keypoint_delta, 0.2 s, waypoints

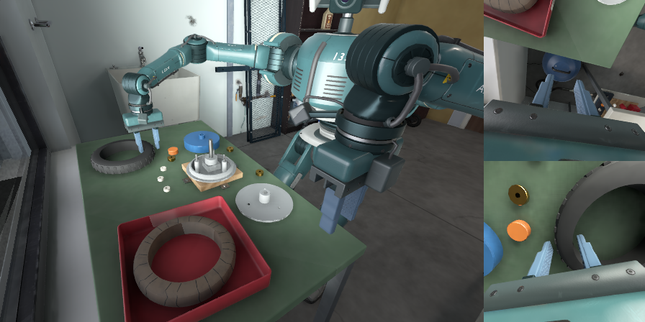R -303 384 717, 0 100 1, -82 1 -57, 43. L 146 239 250, 1 100 0, 82 -1 57, 36. Base. Camera 412, 2 52 86, 100 -3 0

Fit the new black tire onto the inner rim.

R500500500494500496506500504 L500500500 B500500500
